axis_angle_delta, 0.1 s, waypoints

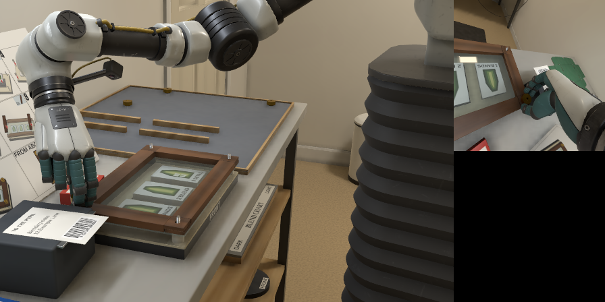R 507 -483 71, 1 0 -100, 59 81 0, 23, tips 15 25 124, 24 64 125, 6 63 125, -10 40 66, -22 39 59. Base. Camera 1090 42 434, -84 -41 -35, -44 90 3

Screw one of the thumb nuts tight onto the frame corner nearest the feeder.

position: -0.1 0.0 0.0; rotation: -0.02 0.03 -1.00 16.3; gripper: 0.2; thumb: 0.4 3.4 -1.3; index: -0.3 -1.4 -0.5; middle: -0.1 -1.5 -0.7; ring: 0.0 0.0 -0.3; little: 0.1 0.0 -0.2
base: 0.0 0.0 0.0
